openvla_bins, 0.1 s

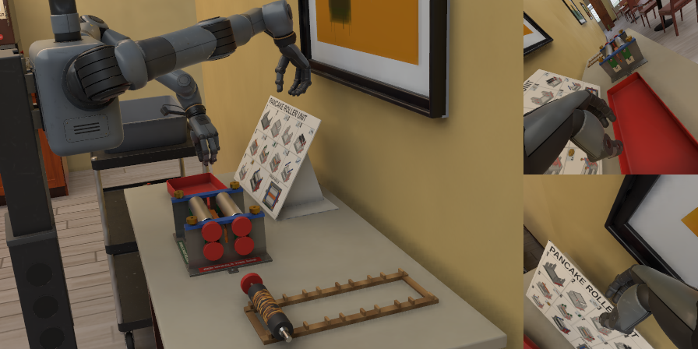R 74 -253 1919, -27 95 17, 84 15 52, 27, tips 17 25 124, 25 69 125, 6 69 124, -15 69 121. L -177 -49 2021, 10 95 30, -51 -21 83, 34, tips 17 -21 124, 26 -72 125, 6 -72 124, -13 -40 67. Base. Camera 666, -8 -95 -31

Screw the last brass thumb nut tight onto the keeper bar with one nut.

128 128 128 128 128 128 72 128 128 128 128 128 128 128 128 128 128 128 128 128 128 129 128 128 128 92 128 128 128 128 128 128 128 128 128 128 128 128 128 128 128
